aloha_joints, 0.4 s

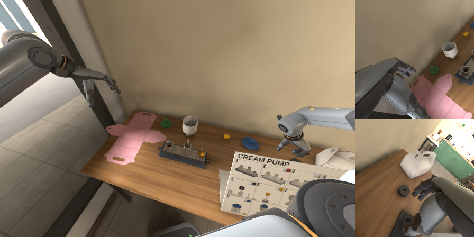R joints 80 106 -122 84 -103 66 -59, 324 -669 944, 1 0 -100, -51 -86 -1, 66, tips 17 5 123, 27 88 125, 6 88 124, -13 40 67. L joints 62 70 -36 107 91 -74 6, 602 177 1235, 0 0 -100, -71 70 -1, 96, tips 17 13 122, 29 -106 123, 6 -107 125, -18 -107 121. Torso joints 744. Base. Camera 130 -19 1504, 71 -17 -69, -23 -97 0
[1.088, 1.214, -0.631, 1.872, 1.585, -1.295, 0.103, 1.00, 0.017, 0.013, 0.122, 0.029, -0.106, 0.123, 0.006, -0.107, 0.125, -0.018, -0.107, 0.121, 1.396, 1.851, -2.133, 1.466, -1.804, 1.144, -1.022, 0.69, 0.017, 0.005, 0.123, 0.027, 0.088, 0.125, 0.006, 0.088, 0.124, -0.013, 0.040, 0.067, 0.744, 0.000, 0.000, 0.000]

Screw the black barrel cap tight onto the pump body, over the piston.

[1.089, 1.213, -0.631, 1.872, 1.585, -1.296, 0.103, 1.00, 0.017, 0.013, 0.122, 0.029, -0.106, 0.123, 0.006, -0.107, 0.125, -0.018, -0.107, 0.121, 1.157, 1.700, -2.177, 1.108, -1.545, 0.866, -1.242, 0.69, 0.017, 0.005, 0.123, 0.027, 0.088, 0.124, 0.006, 0.088, 0.124, -0.013, 0.040, 0.067, 0.744, 0.000, 0.000, 0.000]
